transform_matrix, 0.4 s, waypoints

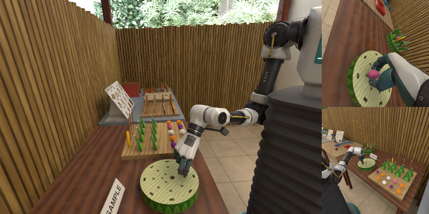R 463 -234 59, 11 -18 -98, 86 50 1, 25, tips 16 27 124, 25 66 125, 6 67 125, -10 43 56, -22 42 51. Base. Camera 788 150 493, -48 -81 -33, -85 52 -4
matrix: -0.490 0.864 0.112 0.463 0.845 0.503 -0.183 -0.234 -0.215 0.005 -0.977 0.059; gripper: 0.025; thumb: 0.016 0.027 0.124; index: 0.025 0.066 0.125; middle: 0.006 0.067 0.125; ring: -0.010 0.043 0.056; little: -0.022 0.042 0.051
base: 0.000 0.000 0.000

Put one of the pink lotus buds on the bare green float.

matrix: -0.490 0.864 0.113 0.463 0.845 0.503 -0.183 -0.234 -0.215 0.005 -0.977 0.050; gripper: 0.011; thumb: 0.017 0.037 0.122; index: 0.024 0.060 0.124; middle: 0.006 0.063 0.124
